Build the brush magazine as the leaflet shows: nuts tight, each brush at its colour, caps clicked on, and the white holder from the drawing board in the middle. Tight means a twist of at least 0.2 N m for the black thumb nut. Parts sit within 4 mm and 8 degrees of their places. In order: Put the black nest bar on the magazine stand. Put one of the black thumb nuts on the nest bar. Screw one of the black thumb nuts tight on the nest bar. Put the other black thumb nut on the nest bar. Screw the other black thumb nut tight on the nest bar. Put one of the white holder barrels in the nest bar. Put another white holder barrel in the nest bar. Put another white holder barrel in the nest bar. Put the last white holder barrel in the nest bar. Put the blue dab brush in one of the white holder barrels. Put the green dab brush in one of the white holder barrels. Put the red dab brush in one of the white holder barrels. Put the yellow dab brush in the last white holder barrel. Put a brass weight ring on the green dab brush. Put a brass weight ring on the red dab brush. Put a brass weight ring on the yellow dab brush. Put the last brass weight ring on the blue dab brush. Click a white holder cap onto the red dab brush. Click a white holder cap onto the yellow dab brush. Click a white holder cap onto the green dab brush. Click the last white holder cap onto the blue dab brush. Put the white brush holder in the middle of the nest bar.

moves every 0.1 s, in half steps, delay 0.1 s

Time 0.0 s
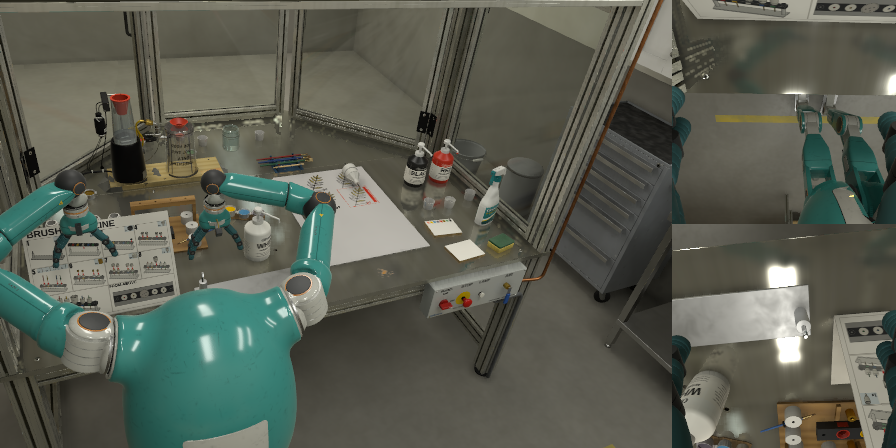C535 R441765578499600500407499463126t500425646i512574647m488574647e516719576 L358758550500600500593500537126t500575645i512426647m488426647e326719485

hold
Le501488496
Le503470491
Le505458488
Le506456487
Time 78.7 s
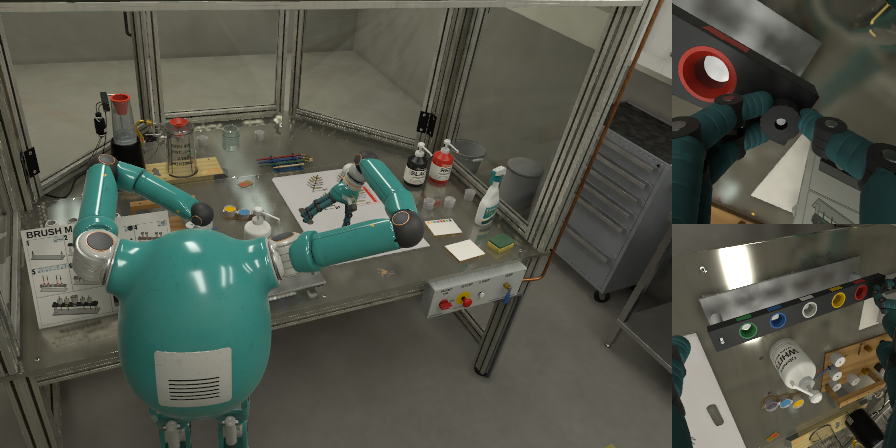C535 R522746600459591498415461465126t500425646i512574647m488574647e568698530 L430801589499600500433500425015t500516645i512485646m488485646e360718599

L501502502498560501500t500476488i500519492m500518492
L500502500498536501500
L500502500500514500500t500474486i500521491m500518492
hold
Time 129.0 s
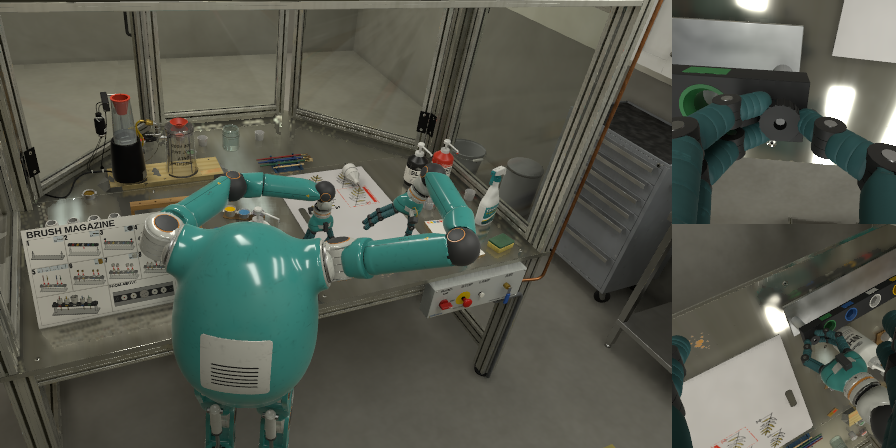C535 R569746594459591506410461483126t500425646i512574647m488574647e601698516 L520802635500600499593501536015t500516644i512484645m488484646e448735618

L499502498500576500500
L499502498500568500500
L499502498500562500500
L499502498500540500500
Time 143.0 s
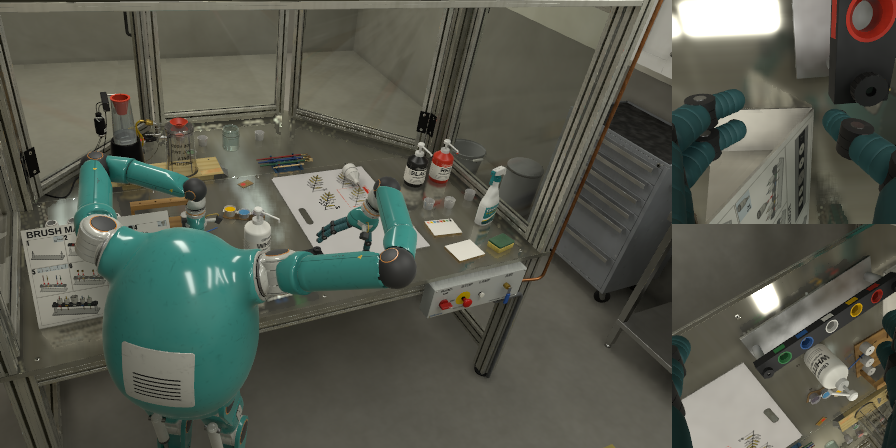C535 R535746572460591510408461492126t500425646i512574647m488574647e559698491 L419792611499600499536499407055t500537646i512465647m488465647e344726613

L449502596501480502500
L446504595501480502500
L440504588502478499500
L431504579504478499500
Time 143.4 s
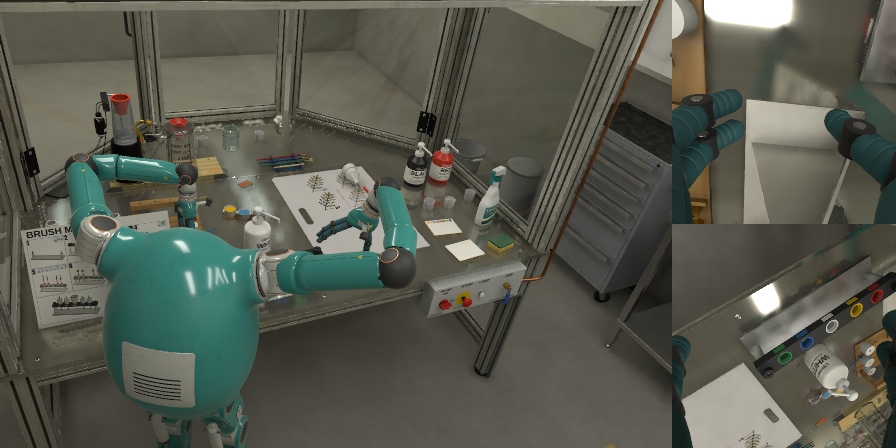C535 R535746572460591510408461492126t500425646i512574647m488574647e559698491 L407793632498600498550499413056t500537646i512464647m488464646e336727609

L421504569508480498500e456492474
L411506558510480497500
L404506549509478495500
L402506548511478494500
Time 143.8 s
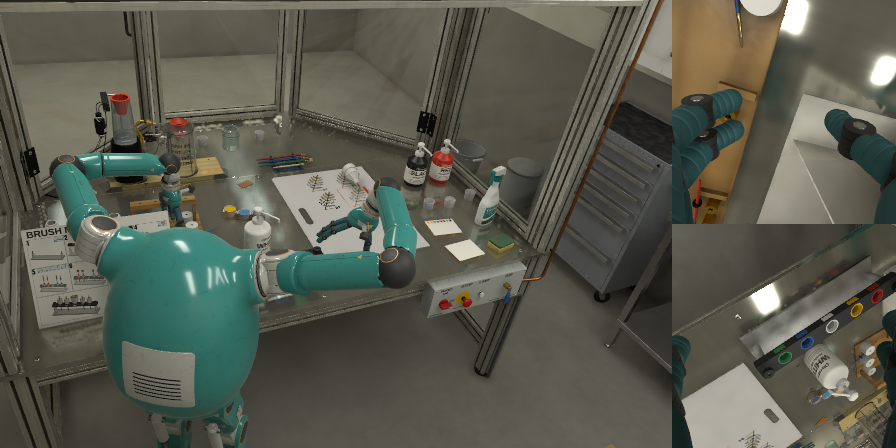C535 R535746572460591510408461492126t500425646i512574647m488574647e558698491 L389794646500600503563502422056t500537646i512464647m488464646e326726602

L400508549511478494500
L402508548508480493500
L402506548508480493500
L402506548508478493500
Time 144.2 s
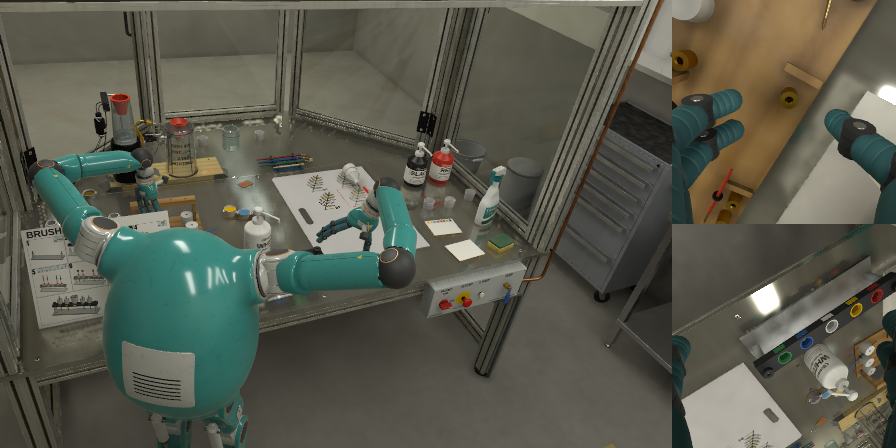C535 R535746572460591510408461492126t500425646i512574647m488574647e558698491 L370795656504600509573503432056t500537646i512464647m488464646e318726596

L402508548508478493500
L402508548508478491500
L404506547508480491500e489502487
L413506542508482493500
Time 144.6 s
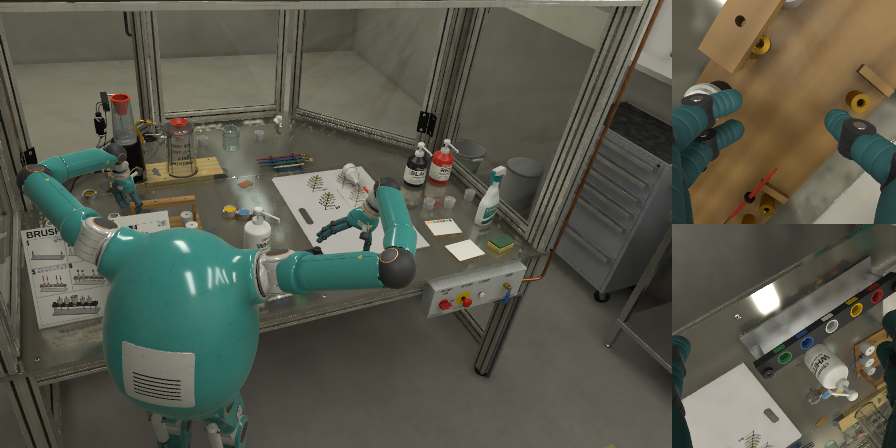C535 R535746572460591510408461492126t500425646i512574647m488574647e559698491 L346797668509598516585501447056t500537646i512464647m488464646e313728590

L429504535506484494500
L450506522503490497500
L471502515504494499500
hold
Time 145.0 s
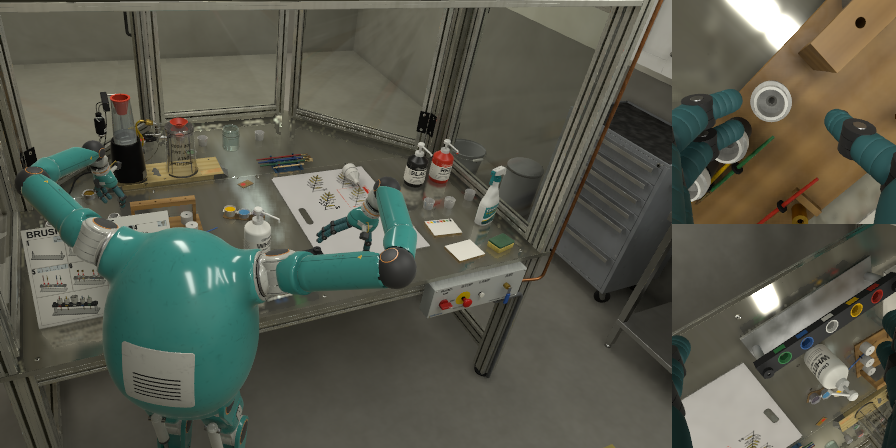C535 R535746572460591510408461492126t500425646i512574647m488574647e559698491 L332798675510597521589500455056t500537646i512464647m488464646e313729590

L498500501
hold
hold
hold
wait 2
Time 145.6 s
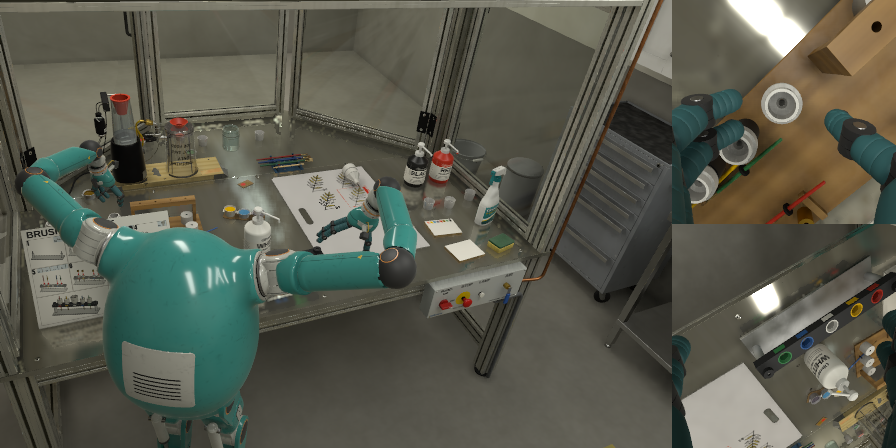C535 R535746572460591510408461492126t500425646i512574647m488574647e559698491 L331798675510597522590500456056t500537646i512464647m488464646e313729590

hold
L499512496
L496526493
L493544490
L495554491499500498500
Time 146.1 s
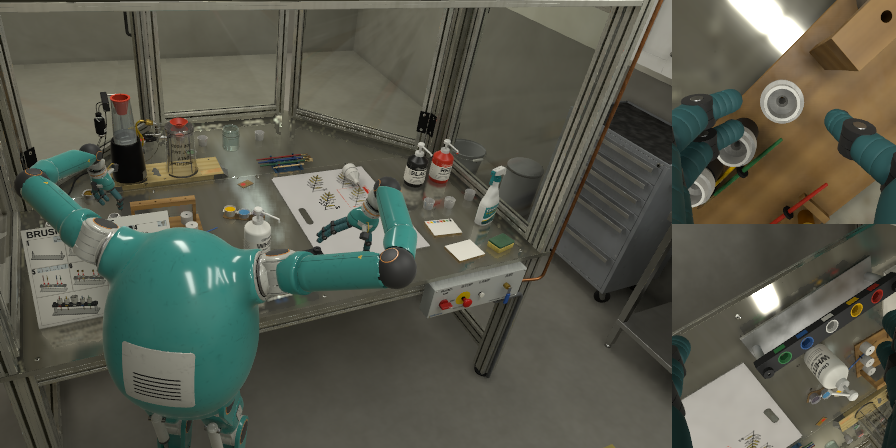C535 R535746572460591510408461492126t500425646i512574647m488574647e559698491 L330803674510597522590500456056t500537646i512464647m488464646e312731589

L499556496
L501550504
L502540506
L502532506
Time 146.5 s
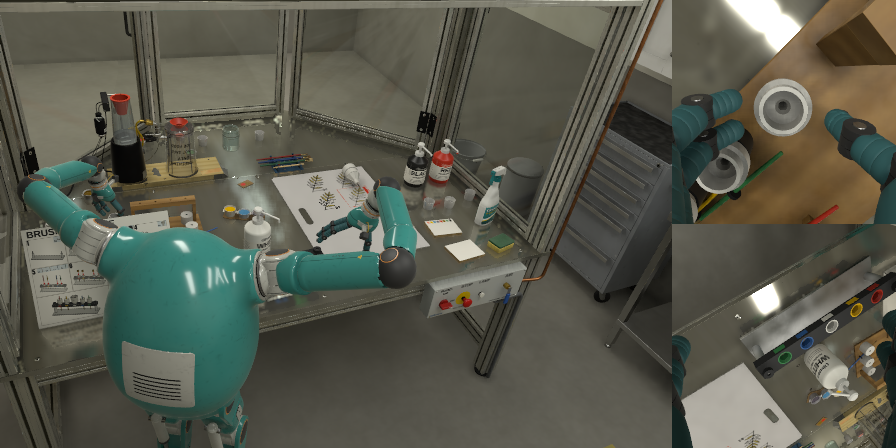C535 R535746572460591510408461492126t500425646i512574647m488574647e559698491 L330814674511597521590499456056t500537646i512464647m488464646e313736590

L502520506
L501512504t500496500i500505500m500504500
Lt500492500i500507500m500507500
L500504500t500491498i500507498m500506499
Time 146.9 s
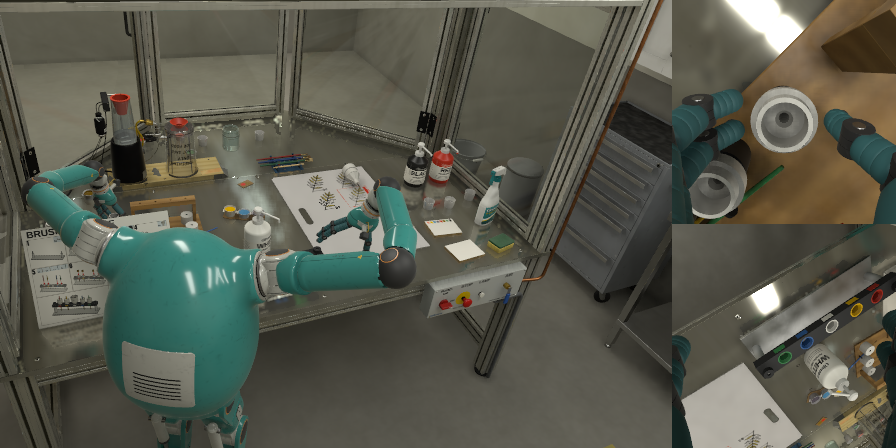C535 R535746572460591510408461492126t500425646i512574647m488574647e559698491 L330817674511597521590499456050t500534646i512467647m488467647e314738591

Lt500497500i500503500m500503500
L500500500t500495500i500505500m500505500
Lt500501501
Li500504500m500504500
